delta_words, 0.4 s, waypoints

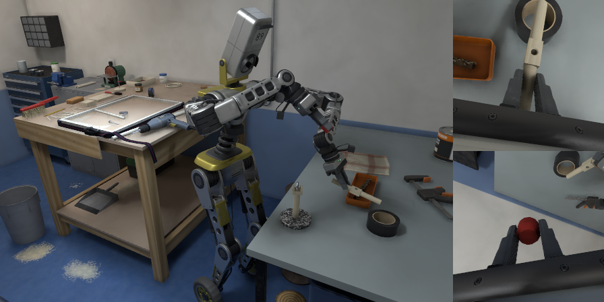R 319 396 1030, 67 68 -30, 1 39 92, 31. L 462 702 1162, 44 85 -30, -60 3 -80, 18. Base. Camera 845, -1 42 91, 100 3 0

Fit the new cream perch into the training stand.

R right 0 close 31 L left 61 up 26 near 4 tipnear 1 cw 25 tipleft 3 close 18 B500500500
